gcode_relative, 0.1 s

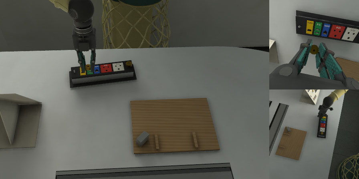R 648 -416 124, 18 -4 -98, 25 97 1, 22. Base. Camera 1429 -488 969, -58 20 -79, 29 96 2

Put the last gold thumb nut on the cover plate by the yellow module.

G91 G1 X-11.6 Y-13.3 Z-7.5 A0.2 B2.4 C4.2 S12.3
